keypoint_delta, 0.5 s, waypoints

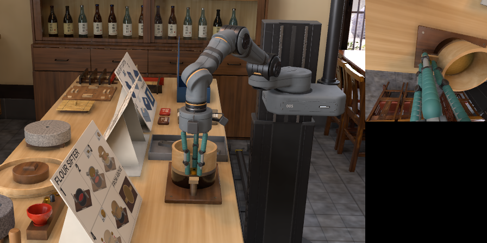R 49 669 1486, 0 100 0, -78 0 62, 27. Base. Camera 772, 1 32 95, 100 -2 0

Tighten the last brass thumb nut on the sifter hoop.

R501500499451500492548500510 B500500500
